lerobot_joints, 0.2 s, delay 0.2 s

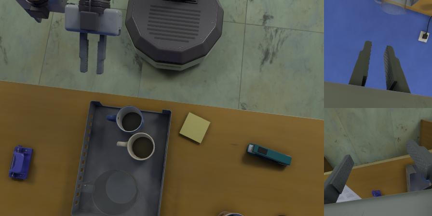R joints 10 4 12 102 3 -112 -16, 443 -306 944, 0 0 -100, 0 100 0, 104. L joints 60 -8 -105 74 18 -82 87, 619 -153 1075, 91 1 -42, -1 100 0, 24. Torso joints 930. Camera 782 22 1695, -17 -2 -99, -12 99 0
{"right_j1.pos": 9.7, "right_j2.pos": 3.5, "right_j3.pos": 12.3, "right_j4.pos": 102.2, "right_j5.pos": 3.4, "right_j6.pos": -112.4, "right_j7.pos": -15.8, "right_grip.pos": 100, "left_j1.pos": 60.5, "left_j2.pos": -7.8, "left_j3.pos": -105.1, "left_j4.pos": 73.5, "left_j5.pos": 18.3, "left_j6.pos": -82.2, "left_j7.pos": 87.1, "left_grip.pos": 23, "t1.pos": 930.1}

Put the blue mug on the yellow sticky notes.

{"right_j1.pos": 9.7, "right_j2.pos": 3.5, "right_j3.pos": 12.3, "right_j4.pos": 102.1, "right_j5.pos": 3.4, "right_j6.pos": -112.4, "right_j7.pos": -15.9, "right_grip.pos": 100, "left_j1.pos": 60.6, "left_j2.pos": -8.7, "left_j3.pos": -106.0, "left_j4.pos": 71.1, "left_j5.pos": 18.8, "left_j6.pos": -80.8, "left_j7.pos": 87.5, "left_grip.pos": 23, "t1.pos": 930.1}
